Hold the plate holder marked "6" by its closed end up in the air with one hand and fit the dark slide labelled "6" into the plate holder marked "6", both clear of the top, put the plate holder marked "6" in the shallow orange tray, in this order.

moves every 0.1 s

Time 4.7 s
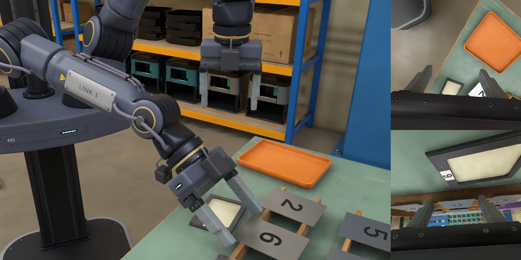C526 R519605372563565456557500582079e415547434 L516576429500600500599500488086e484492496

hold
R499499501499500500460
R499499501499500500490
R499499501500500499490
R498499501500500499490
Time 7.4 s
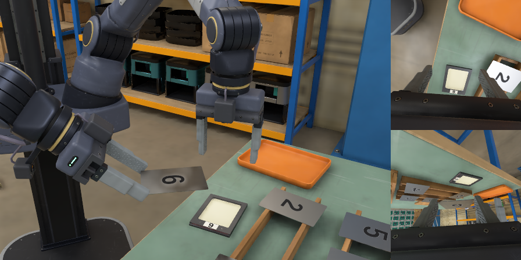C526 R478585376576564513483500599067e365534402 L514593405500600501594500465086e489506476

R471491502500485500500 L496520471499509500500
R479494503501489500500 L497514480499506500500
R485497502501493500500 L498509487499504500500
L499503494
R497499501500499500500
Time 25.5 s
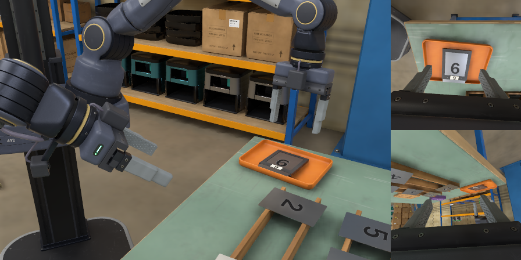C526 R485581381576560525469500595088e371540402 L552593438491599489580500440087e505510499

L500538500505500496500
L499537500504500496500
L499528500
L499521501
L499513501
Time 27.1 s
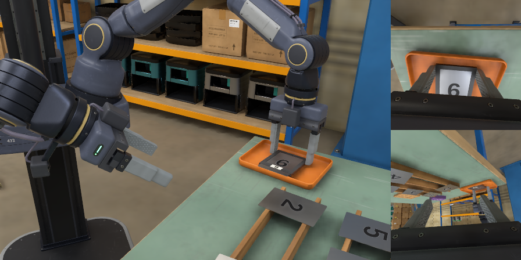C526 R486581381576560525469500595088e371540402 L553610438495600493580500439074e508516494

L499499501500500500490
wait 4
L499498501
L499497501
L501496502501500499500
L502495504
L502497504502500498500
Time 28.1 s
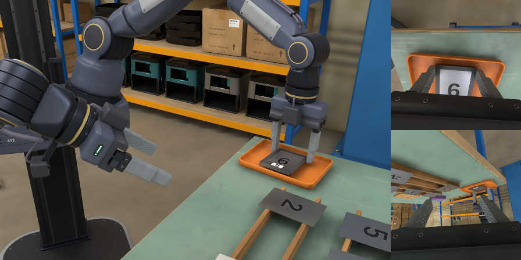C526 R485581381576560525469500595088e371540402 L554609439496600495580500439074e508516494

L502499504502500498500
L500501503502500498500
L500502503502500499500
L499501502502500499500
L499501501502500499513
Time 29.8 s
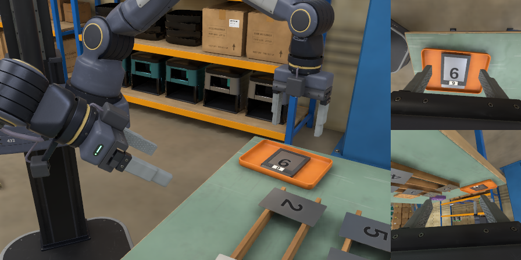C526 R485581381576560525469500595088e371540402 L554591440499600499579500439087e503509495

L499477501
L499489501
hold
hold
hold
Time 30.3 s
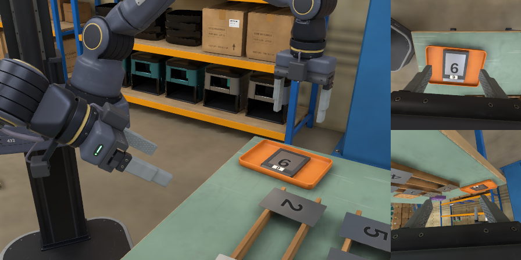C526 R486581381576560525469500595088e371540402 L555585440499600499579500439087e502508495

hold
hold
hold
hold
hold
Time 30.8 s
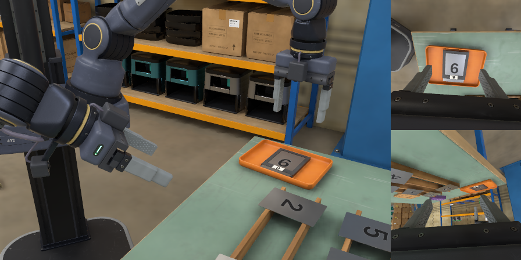C526 R486581381576560525469500595088e371540402 L555585440499600499579500439087e502508495

done
